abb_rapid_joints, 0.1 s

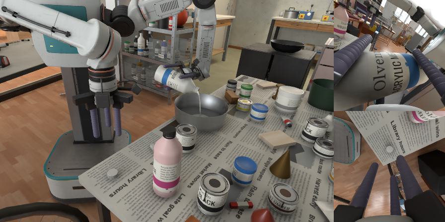R joints 105 -16 67 53 91 93 -119, 612 224 812, 0 0 -100, 44 90 0, 52. L joints 156 62 -79 112 95 -138 87, 201 464 823, 62 -78 9, -61 -41 68, 107. Torso joints 590. Camera 1130 317 1157, -87 13 -48, 12 99 5
T_ROB_R: MoveAbsJ [104.9,-16.2,66.6,53.0,90.7,92.7,-118.7], vmax, fine, tool0;
T_ROB_R: g_MoveTo 52.1;
T_ROB_L: MoveAbsJ [155.7,61.7,-78.6,112.5,95.3,-137.6,87.0], vmax, fine, tool0;
T_ROB_L: g_MoveTo 107.2;
Set_torso [589.9];

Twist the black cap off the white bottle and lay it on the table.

T_ROB_R: MoveAbsJ [104.9,-16.2,66.6,53.1,90.7,92.6,-118.6], vmax, fine, tool0;
T_ROB_L: MoveAbsJ [155.6,61.6,-78.6,112.6,95.2,-137.5,86.8], vmax, fine, tool0;
T_ROB_L: g_MoveTo 98.0;
